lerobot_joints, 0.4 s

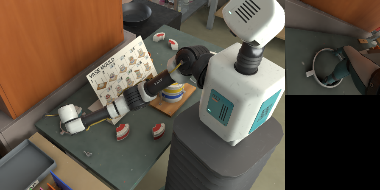R joints 19 32 51 -6 -84 107, 348 -619 16, 0 0 -100, -50 -87 0, 96, tips 16 -8 124, 24 105 125, 7 105 126, -10 40 66, -22 39 60. Torso joints 444. Base. Camera 615 297 1148, -43 -54 -72, -79 62 0
{"j1.pos": 19.2, "j2.pos": 31.6, "j3.pos": 50.7, "j4.pos": -6.0, "j5.pos": -83.9, "j6.pos": 106.6, "grip.pos": 100, "thumb_x.pos": 15.7, "thumb_y.pos": -8.0, "thumb_z.pos": 124.2, "index_x.pos": 23.8, "index_y.pos": 104.9, "index_z.pos": 124.6, "middle_x.pos": 6.8, "middle_y.pos": 105.0, "middle_z.pos": 125.7, "ring_x.pos": -9.8, "ring_y.pos": 40.5, "ring_z.pos": 65.7, "little_x.pos": -21.6, "little_y.pos": 38.9, "little_z.pos": 59.5, "t1.pos": 444.0, "forward.pos": 0.0, "left.pos": 0.0, "turn_left.pos": 0.0}

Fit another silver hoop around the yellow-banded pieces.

{"j1.pos": 15.8, "j2.pos": 34.9, "j3.pos": 66.3, "j4.pos": -3.0, "j5.pos": -90.6, "j6.pos": 97.6, "grip.pos": 100, "thumb_x.pos": 17.9, "thumb_y.pos": -36.6, "thumb_z.pos": 110.8, "index_x.pos": 23.8, "index_y.pos": 109.6, "index_z.pos": 122.7, "middle_x.pos": 4.9, "middle_y.pos": 133.9, "middle_z.pos": 114.7, "ring_x.pos": -9.8, "ring_y.pos": 40.5, "ring_z.pos": 65.6, "little_x.pos": -21.0, "little_y.pos": 38.8, "little_z.pos": 59.5, "t1.pos": 444.1, "forward.pos": 0.1, "left.pos": 0.0, "turn_left.pos": 0.0}
